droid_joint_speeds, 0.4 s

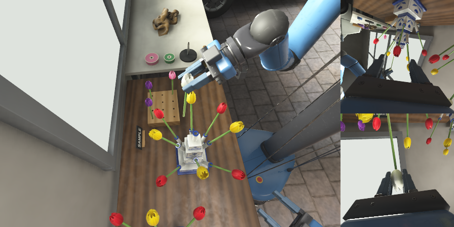R joints -16 3 137 -18 -85 10, 547 -156 1247, 84 -8 -53, 7 100 -4, 30. L joints 38 -3 80 77 -104 -105, 406 204 994, 35 -92 -15, 93 36 -4, 67. Torso joints 840. Base. Camera 665 121 1618, -11 -48 -87, -94 33 -7

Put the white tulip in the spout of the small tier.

[-0.50, 0.40, -0.09, -0.42, -0.46, 0.24, 0.70, 0.00, 0.00, 0.01, 0.00, 0.00, 0.00, 0.28, 0.000, 0.000, 0.000, 0.000]
